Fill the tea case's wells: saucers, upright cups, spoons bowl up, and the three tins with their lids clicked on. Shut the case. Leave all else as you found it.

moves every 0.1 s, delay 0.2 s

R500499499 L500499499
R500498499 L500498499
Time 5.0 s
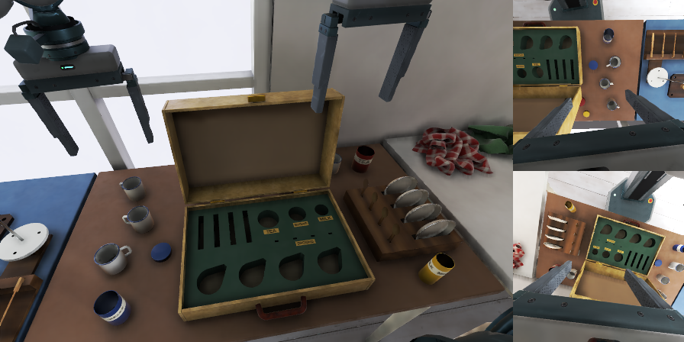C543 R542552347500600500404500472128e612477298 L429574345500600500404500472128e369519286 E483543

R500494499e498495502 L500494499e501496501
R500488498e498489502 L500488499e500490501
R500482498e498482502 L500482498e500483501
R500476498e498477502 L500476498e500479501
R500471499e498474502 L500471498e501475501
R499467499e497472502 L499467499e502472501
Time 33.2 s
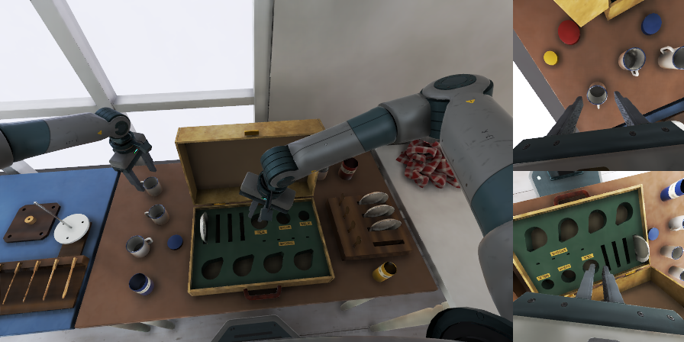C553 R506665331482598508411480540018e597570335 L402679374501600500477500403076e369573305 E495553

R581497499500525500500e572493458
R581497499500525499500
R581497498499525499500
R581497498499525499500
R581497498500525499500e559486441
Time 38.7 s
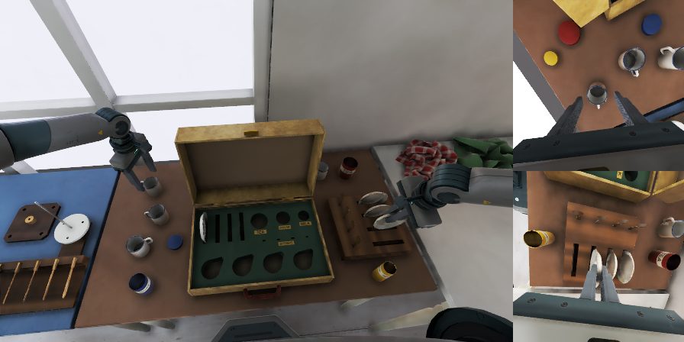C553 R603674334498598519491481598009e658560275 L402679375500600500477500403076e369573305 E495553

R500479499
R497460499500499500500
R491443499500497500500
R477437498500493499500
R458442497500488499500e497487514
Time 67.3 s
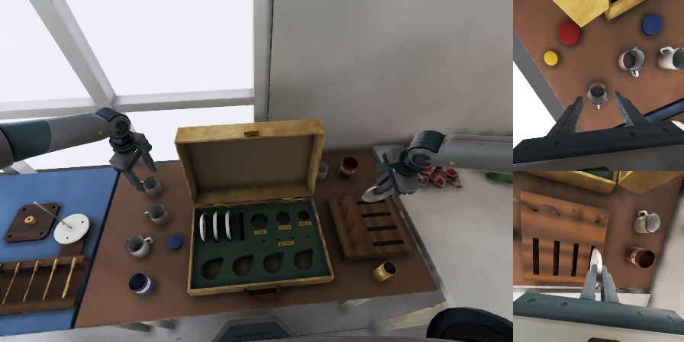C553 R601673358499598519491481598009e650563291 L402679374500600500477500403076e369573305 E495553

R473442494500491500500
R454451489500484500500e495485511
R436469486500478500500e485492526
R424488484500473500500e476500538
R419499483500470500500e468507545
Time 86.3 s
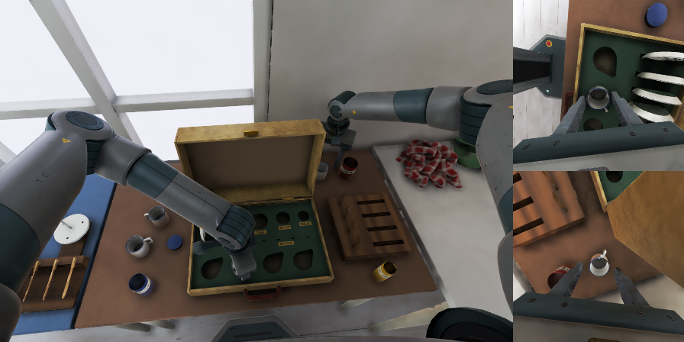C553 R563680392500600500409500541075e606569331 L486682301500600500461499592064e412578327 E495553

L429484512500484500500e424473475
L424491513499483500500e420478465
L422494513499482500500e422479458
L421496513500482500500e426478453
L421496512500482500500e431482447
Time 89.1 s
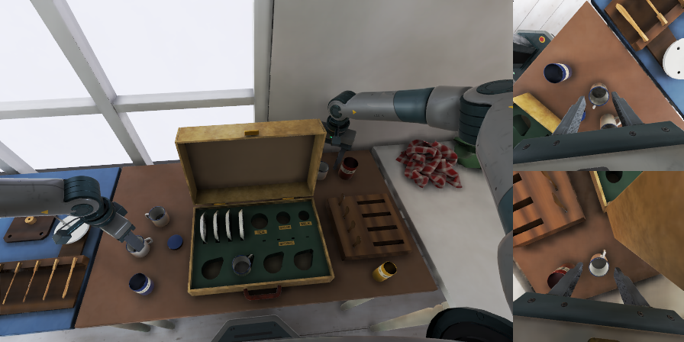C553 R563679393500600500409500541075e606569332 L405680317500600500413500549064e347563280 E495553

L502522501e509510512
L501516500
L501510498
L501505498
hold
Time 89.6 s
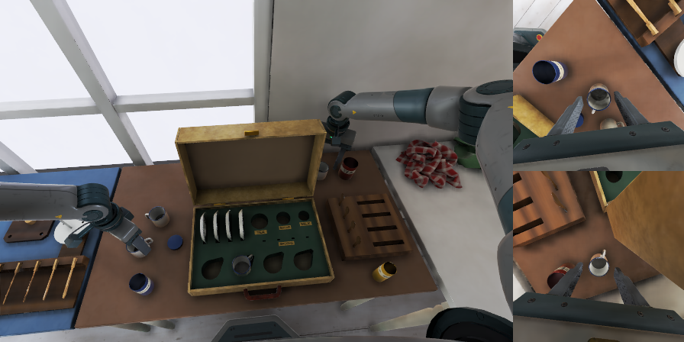C553 R563680393500600500409500541075e606569331 L405689318500600500413500549076e349566284 E495553

L500500499
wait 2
L500499499500500500460
L500499499500500500460
L500499499500500500460
L500499499500500500490
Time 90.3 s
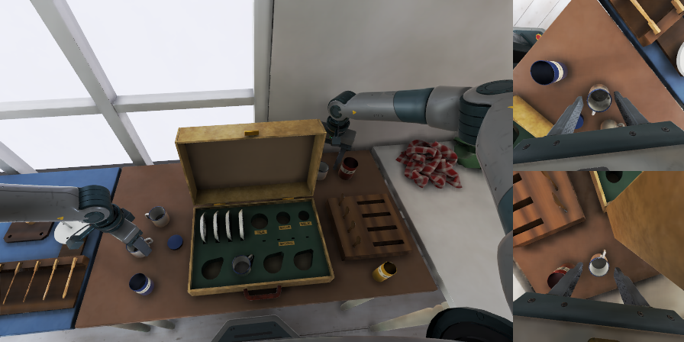C553 R563680393500600500409500541075e606569331 L405690318500600500413500549072e350567284 E495553

L503494498500500500490
L509484496500499500490
L524474492501498500500
L543469487500496500500
L560468482500494500500
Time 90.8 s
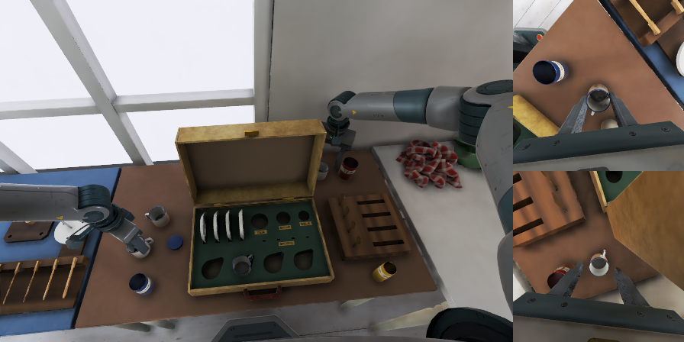C553 R563680393500600500409500541075e606569331 L407687317500600500413500549053e349566284 E495553

L569469479500493500500
L573470477500492500500e533509541
L573471477500492500500e541510546
L573473477499492500500
L574477476499492500500
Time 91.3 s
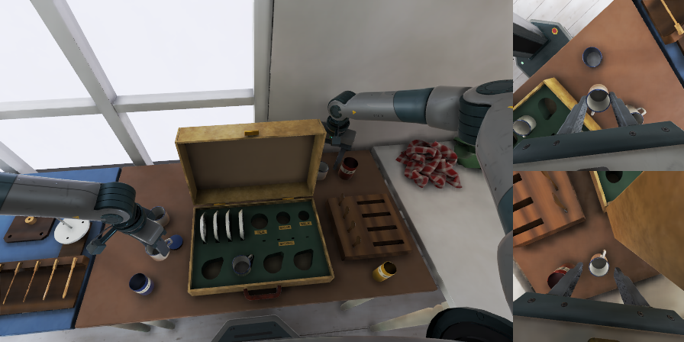C553 R563680393500600500409500541075e606569332 L433674310500600501408500540053e360569297 E495553

L569489477499493499500
L560507480500494499500
L543520486500495499500
L524524491
L509520496
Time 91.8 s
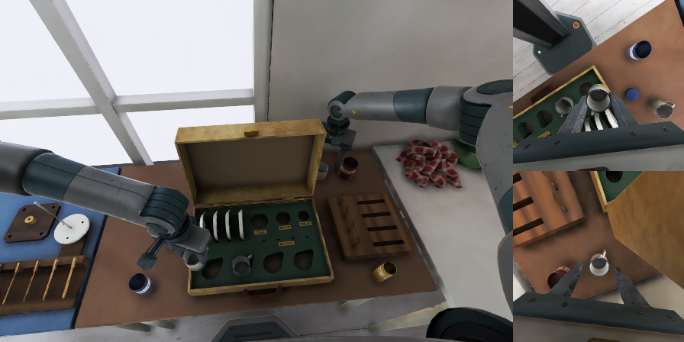C553 R563680393500600500409500541075e606569331 L461670301500600500405500531053e382580313 E495553

L501514498
L499508499
L500504499
hold
hold
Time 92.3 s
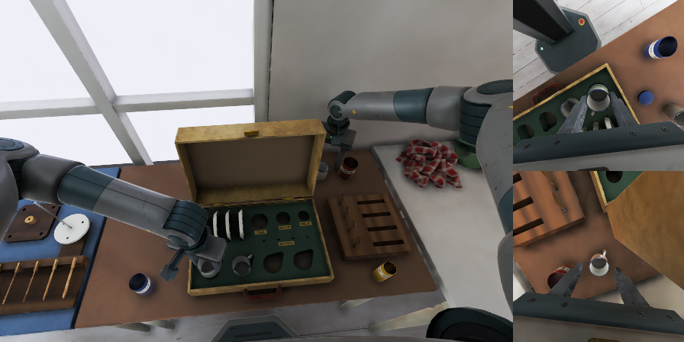C553 R563680393500600500409500541075e606569331 L465677299500600500404500529053e385585313 E495553

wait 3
L499499499
hold
hold
R499509501 L499502498
R498519502 L498506498500499500500
R498524502 L498513498
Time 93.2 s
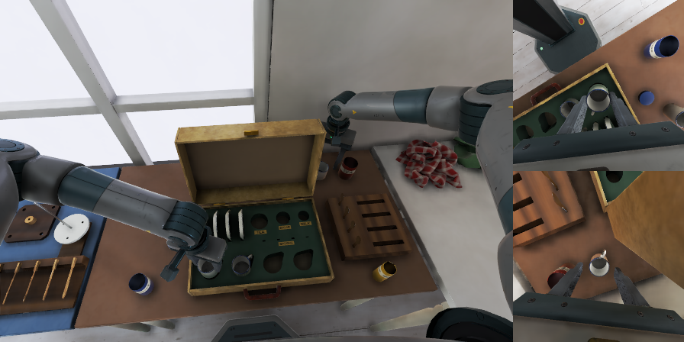C553 R563680393500600500409500541075e606570332 L465677299500600500404500529053e385585313 E495553

R499522501500501500500 L499518499
R500516500 L500523499501500500500e504511498
R500510499e490506503 L498526498
Re493503503 L498519499
hold
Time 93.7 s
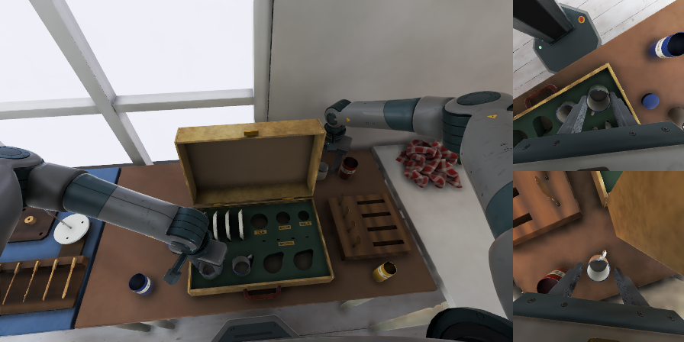C553 R563689393500600500409500542075e601576332 L465685299501600500404501528053e386589311 E495553

hold
hold
L499500498
hold
hold
hold
R498498499
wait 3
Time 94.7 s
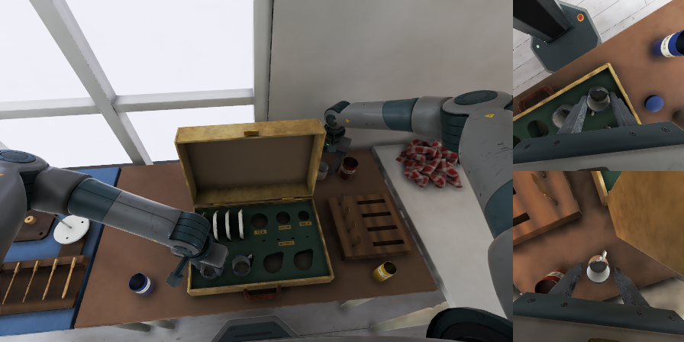C553 R563689394500600500409500542075e601575332 L465687299500600501404500528053e386590311 E495553

hold
R499499498500500499460 L498500498500500501511
R499499498500500499460
R499499499500500500460
R500499499500500500460 L500499499500500500500
R500499499500500500490
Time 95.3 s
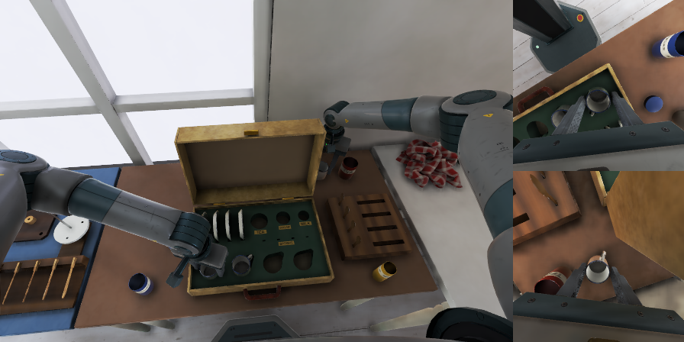C553 R562689394500600500409500542052e601575333 L464688299500600501404500528064e386591311 E495553

R500499499500500500490
R501491498500500500490 L500493499
R502479498 L500482499
R508460499500505500500 L490474504500493500500
R516443499500512500500 L472472512500481500500
R528435499500522500500 L453477521500469500500
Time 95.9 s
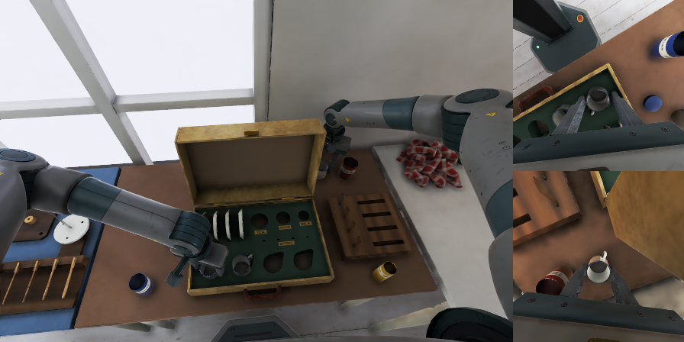C553 R563686393500600500409500542052e603571332 L464684299500600500404500528064e385588311 E495553

R539435497500532500500 L439484526500461500500
R543444490499540500500 L432489530500456500500
R540455479499544500500e537471479 L430492532500454500500
R532468465499546500500 L432493534500453500500e455480457
R524478452500547500500 L436494536501453500500e465482463
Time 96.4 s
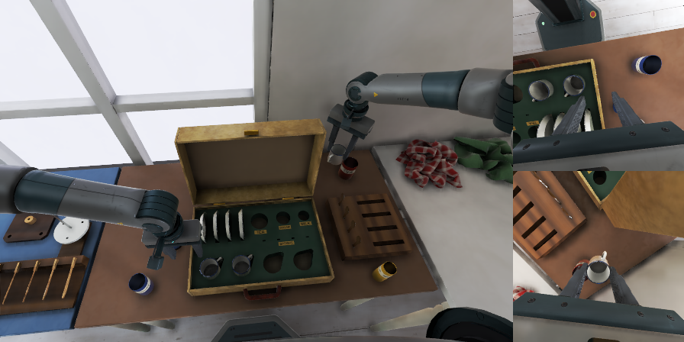C553 R577661392500600500434500575052e620556325 L443676310500600500402500479064e362579296 E495553

R515486440500547500500 L444494541501453500500e478485475
R508493432500547500500 L453496548501454500500
R500497429499547500500 L466498555500456500500
R493499430499547501500 L478500558500459500500
R485500434499547501500 L489504550501467500500
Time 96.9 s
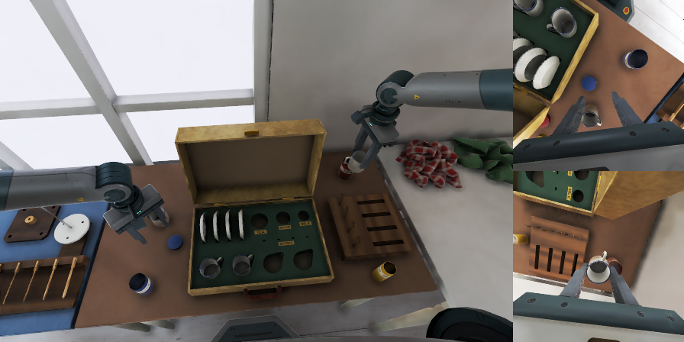C553 R585654370501600501496499600052e637549311 L419675328500600500439500421064e353574287 E495553

R478500438499547501500 L495510534501479501500
R471499442499547500500 L498512517501489501500
R465499446500548500500 L500511506
R459499450500548500500e490508512 L499507501
R454499454500548500500
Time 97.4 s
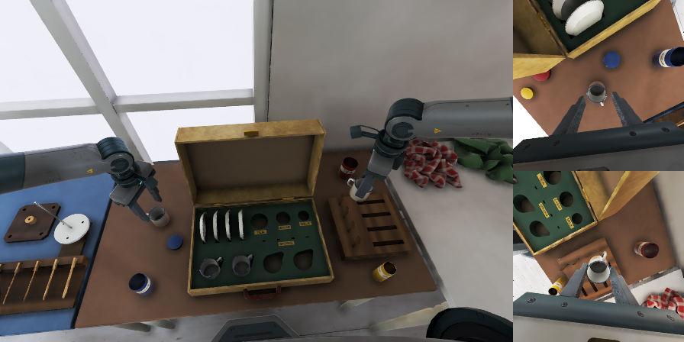C553 R577654344501600500561499579052e643552303 L415678344500600499472499404064e357577291 E495553

R452499456500547501500
R451499457500547501500
R451501457500547501500e469522529
R451502457500548500500e465525532
R452510457500547500500e460534531
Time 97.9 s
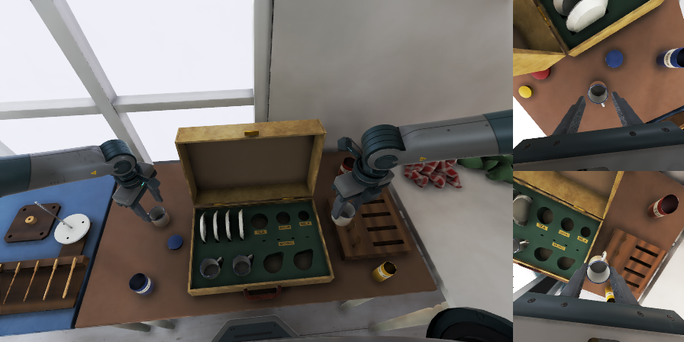C553 R559654327501600501596499528052e637557310 L415680344500600500473500404064e358578291 E495553

R452521458500547500500e455546528
R459535463500540501500e458554518
R469547472500530501500e467555507
R481548482500519501500e479545499 L501499499
R492539490
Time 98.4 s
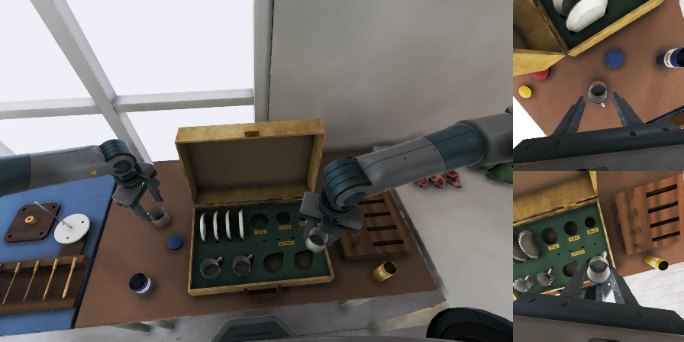C553 R538662308501600500591499458052e617577323 L415679344500600500472500404064e358577291 E495553

R498527495
R500516498
R500509499
hold
hold
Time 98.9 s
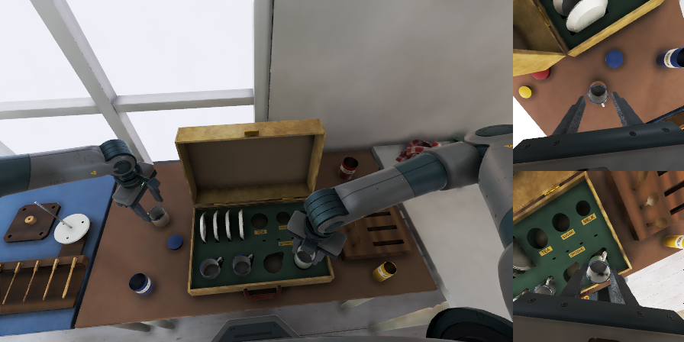C553 R534676305501600500585499447052e614587321 L415679344500600500472500404064e358577291 E495553

hold
hold
hold
R501499499
R502499500
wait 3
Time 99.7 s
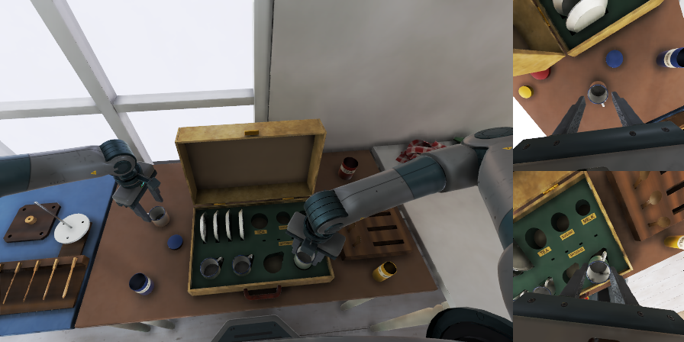C553 R535677305501600500585499448052e614587321 L415680344500600500472500404064e358577291 E495553

R501502499500501500500 L502510499500500500512
R501506499 L503520499
R501513499 L503525499500500499500
R501518500 L502522499
R501524500e497511497 L500516499e506506503
R500525499e496511497 L501510499
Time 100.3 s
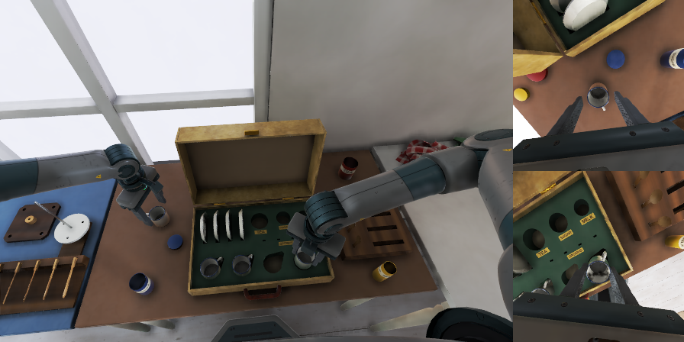C553 R535680305501600500585499447052e614589320 L416686344500600500472500404076e360581292 E495553

R501518499
L501501500
hold
R500500499
hold
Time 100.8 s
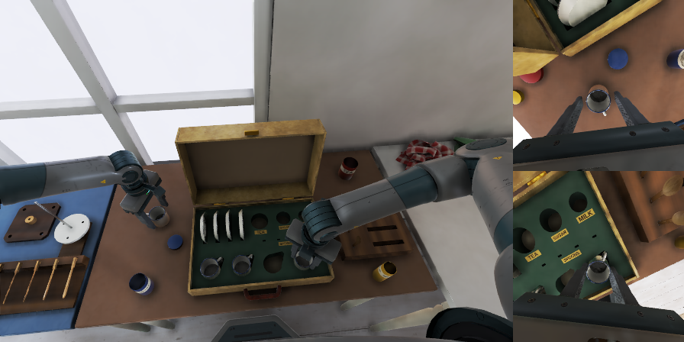C553 R535688306501600500585499447052e613592319 L416690344501600500472500404076e360582293 E495553

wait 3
L501499499
hold
hold
R500500499500500500512 L501499499500500500460
L501499499500500500460
L500499499500500500460
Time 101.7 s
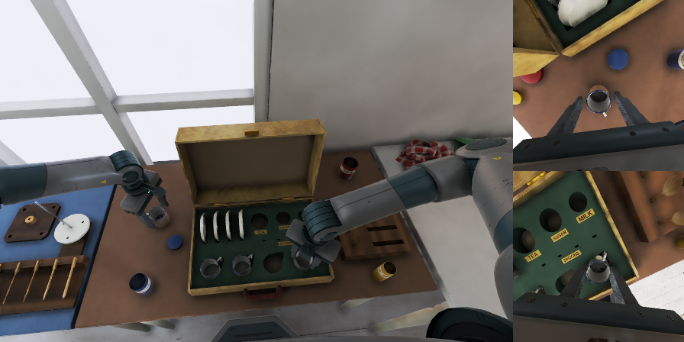C553 R535688306501600500585499447064e613592319 L416690344501600500472500404072e361582293 E495553

L500498500500500500490
R501493499 L500492499500500501490
R501482499 L502480498500501501490
R509472501500496500500 L509466492500506501500
R523466505500490500500e524467499 L519454482500515500500
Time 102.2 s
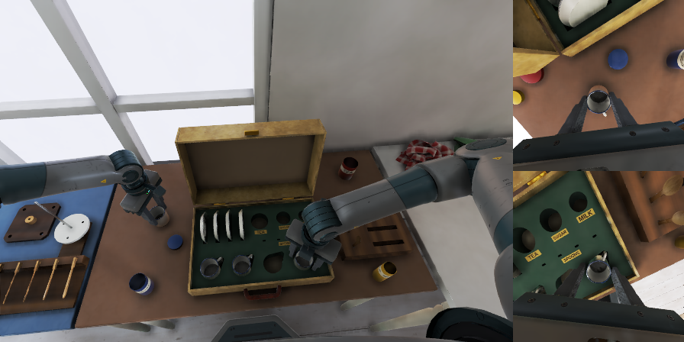C553 R535686305501600500585499447064e614591319 L416688344500600500472500404052e360581293 E495553

R541466509500482500500e539455490 L532452470500525500500
R555467513500476500500e550447480 L543459459500534500500
R564469515500471500500e558445468 L551468453499540500500
R568471517500469500500e559447458 L555476449499543500500
R566474516500470500500e553452454 L556480448499544500500
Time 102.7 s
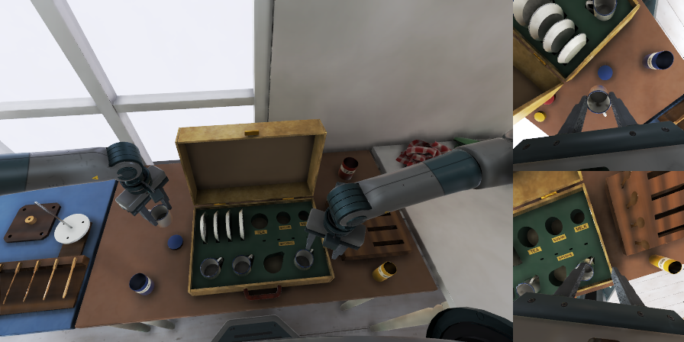C553 R552672310501600500596500471064e630574314 L429670332500600501439501420052e359574294 E495553

R560479514500473500500 L556482448499545500500
R546488511500479500500 L556483448499545500500
R529498507500487499500 L556483448499545500500
R514505503500493499500 L557484452499545500500e554501543
R505508501 L559486458499545500500
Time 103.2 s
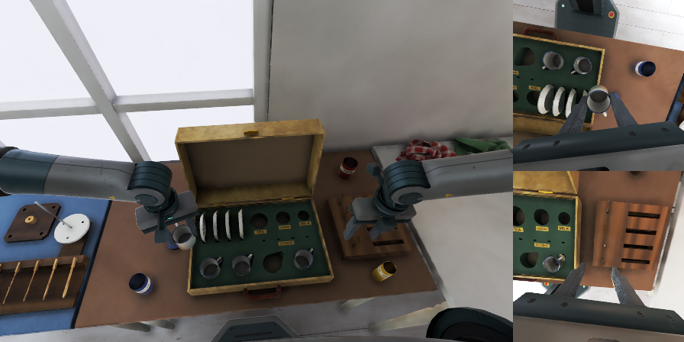C553 R573665316499600500600500505064e646560298 L450663313500600500405500468052e367574304 E495553

R501506500 L561489467499544500500
R500503499 L565493475499544500500
L569497487500544500500
L572501499500544500500
L573508508500542499500
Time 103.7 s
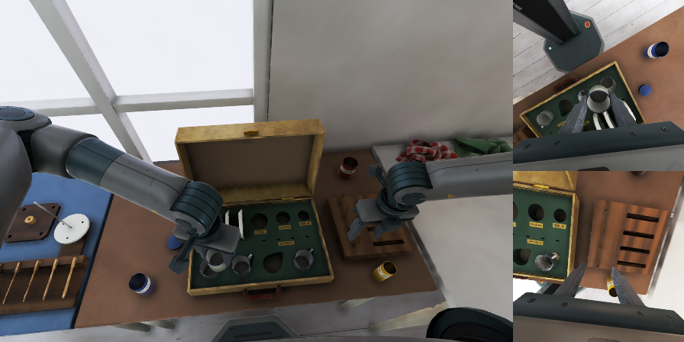C553 R576667316500600500600500509064e648560296 L479659298499600500408499539052e402575325 E495553

L571516514500540499500
L562526514500534499500
L547535512500526499500
L530537507501517499500
L514532504
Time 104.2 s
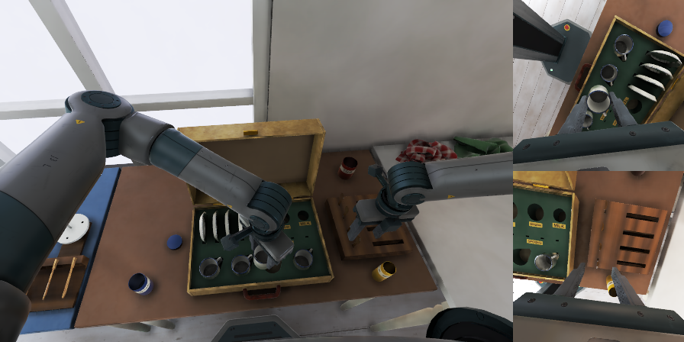C553 R575667316500600500600500508064e647560296 L507667302499600499442500582052e432575331 E495553

L504523501
L500514500
L499508499
hold
hold
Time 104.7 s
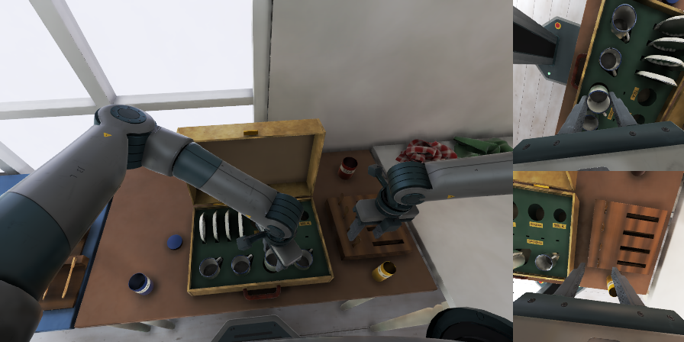C553 R576667316500600500600500509064e647560296 L511677303499600500449500586052e436581330 E495553

hold
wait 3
R498499499 L498499499
hold
L498499499
hold
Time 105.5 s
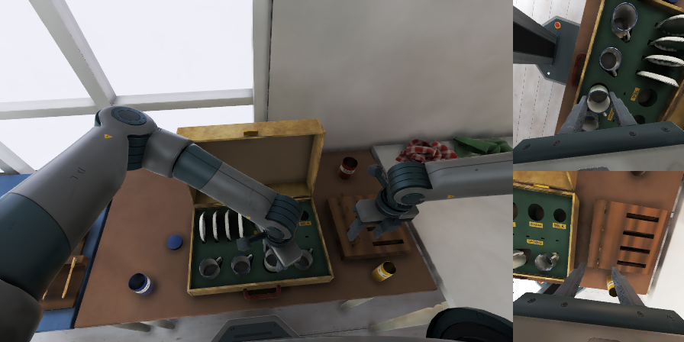C553 R575667316500600500600500508064e647560296 L511677303499600500449500586052e436582330 E495553

hold
R499499499500500500460
R499499499500500500460
R499499499500500500473
hold
R499500499
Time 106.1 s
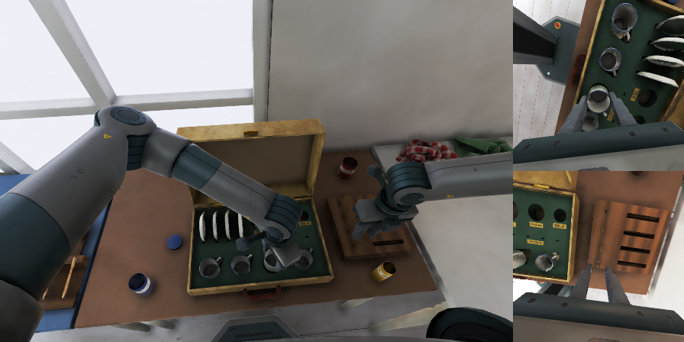C553 R575667316500600500600500508022e647560296 L511677303499600500449500586052e436582330 E495553

R499509499 L498502499
R499520500 L497505499500501499500
R499529500 L497512499
R499533499e491515510 L497518499
R499530499 L498523499
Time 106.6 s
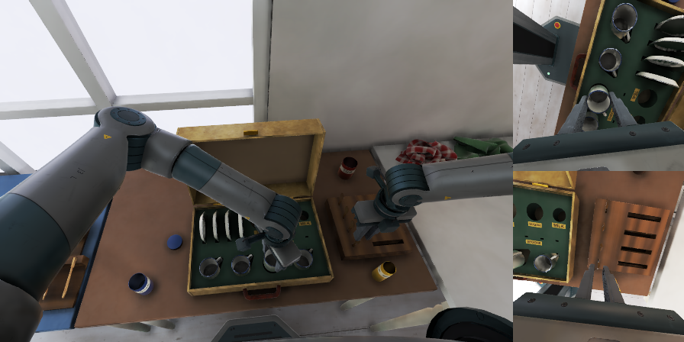C553 R575671316500600500600500508020e646563298 L511678303500600500449500586052e435583329 E495553

R499523499 L499524499
R499515499 L499518499
R499509499
hold
hold
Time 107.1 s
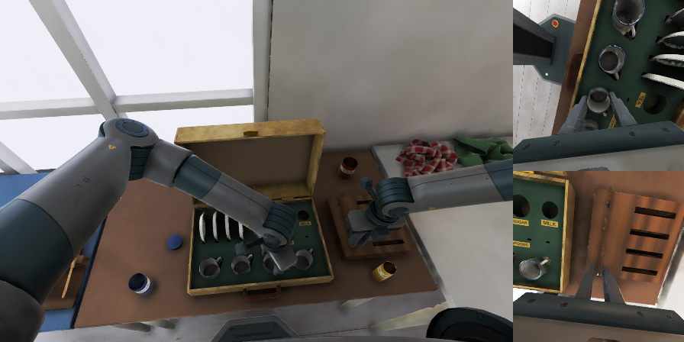C553 R575682316500600500600500508020e643567300 L510687303500600500449500586052e435588327 E495553

R499500499
hold
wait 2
R499499499500500500480 L499499499500500500512
hold
hold
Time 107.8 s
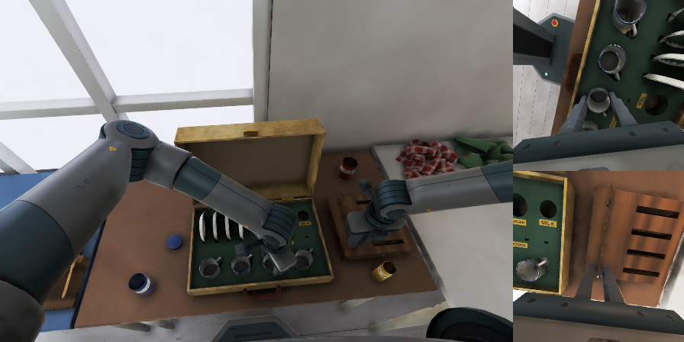C553 R575683316500600500600500508020e643568300 L510688303500600500449500586052e435588327 E495553

hold
R499493499 L500493499
R499483499 L500481499
R499472499500499500500 L488473497500495500500
R498465499e508480495 L466472494500486500500
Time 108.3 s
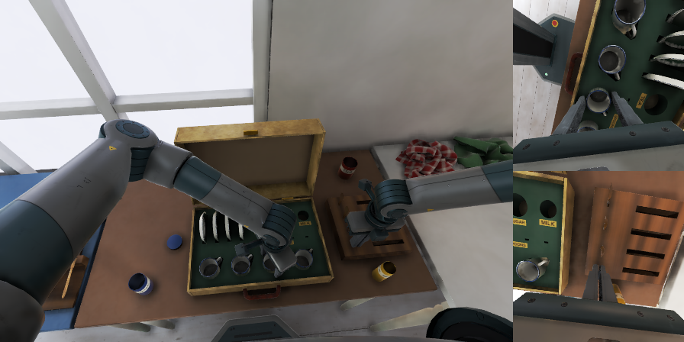C553 R575682316500600500600500508004e643568300 L510687303500600500449500586064e435588327 E495553

R487464499500492501500 L443478491500476500500
R467467500500480500500 L428484488500470500500
R448475502500468499500 L420489487500467500500
R436484504500460499500e448497559 L417492486500466500500
R430493504499456500500e437498563 L417494486499466500500
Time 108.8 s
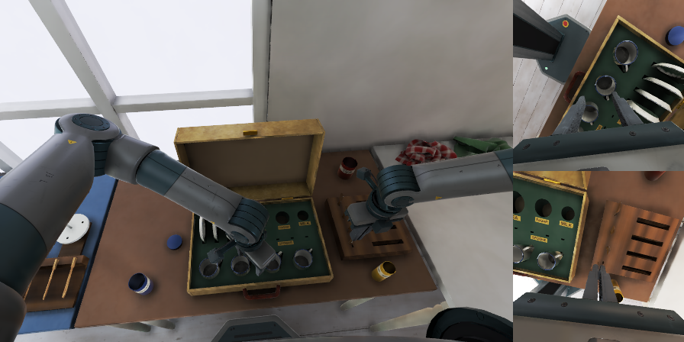C553 R569669317499600501597500522004e643562301 L491677301500600500428500569064e418583328 E495553

R429498503499454500500e429499561 L418494486499466500500
R428500502500454500500e425499556 L418493485500466501500
R428500502500454501500e423498549 L418493485500466501500
R427501503500454501500e420497543 L417493485500466501500
R427501503500454501500e417497536 L417493486500466500500
